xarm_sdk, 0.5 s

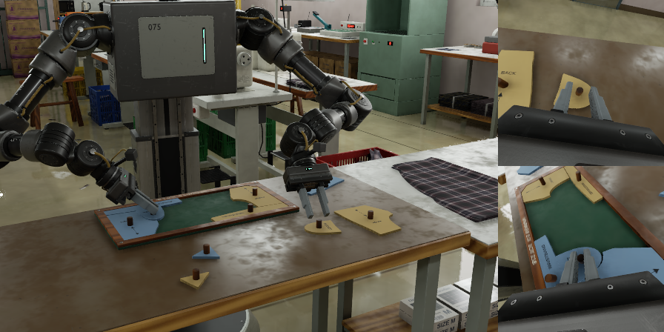R 382 -145 31, 13 72 -68, 98 -18 0, 12. L 591 216 44, 74 -6 -67, -8 -100 0, 32. Camera 1723 -382 563, -89 33 -30, 35 94 -1
right.set_servo_cartesian([381.8, -144.5, 30.7, -179.7, -47.4, 79.4])
right.set_gripper_position(93)
left.set_servo_cartesian([591.1, 216.4, 43.6, -179.9, -48.0, -4.7])
left.set_gripper_position(245)

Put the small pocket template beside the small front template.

right.set_servo_cartesian([380.9, -145.1, 30.5, -179.6, -47.3, 79.4])
right.set_gripper_position(1)
left.set_servo_cartesian([599.7, 215.9, 24.2, -179.9, -48.0, -4.7])
